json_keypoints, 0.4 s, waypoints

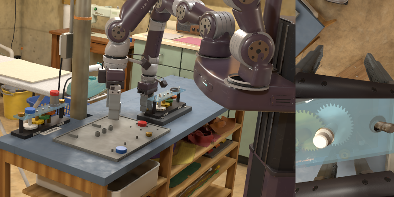R 234 -559 37, 0 1 -100, 62 79 0, 37. L 445 193 275, 0 0 -100, 0 100 0, 94. Base. Camera 551 1513 712, -15 -95 -29, -99 13 8
{"right": {"points": [234.1, -559.3, 157.1, 216.4, -581.0, 37.0, 251.6, -536.2, 37.2]}, "left": {"points": [444.8, 192.5, 394.7, 444.6, 249.6, 274.7, 444.6, 135.6, 274.7]}, "base": [0.0, 0.0, 0.000]}

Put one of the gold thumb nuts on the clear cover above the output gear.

{"right": {"points": [235.0, -560.0, 156.5, 227.9, -566.4, 36.5, 240.3, -550.7, 36.6]}, "left": {"points": [444.5, 192.7, 395.2, 444.4, 249.6, 275.2, 444.4, 135.6, 275.3]}}
